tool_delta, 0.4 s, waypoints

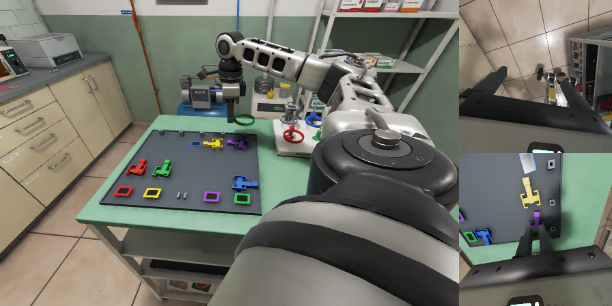R 3 297 541, 0 100 0, -2 0 100, 15. L -517 212 -160, 0 100 0, 57 0 82, 110. Base. Head -55 40. Camera 1281, 0 64 77, 100 0 0

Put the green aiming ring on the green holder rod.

R426506488501500554485 L500500500 B500500500
